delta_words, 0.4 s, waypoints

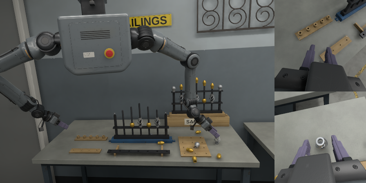R 487 630 1279, 70 71 -9, -13 0 -99, 58. L -522 530 1310, 56 70 44, 62 0 -79, 29. Base. Camera 1468, -1 24 97, 100 6 0

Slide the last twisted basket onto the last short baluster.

R right 13 down 44 near 1 tipaway 0 open 4 B500500500
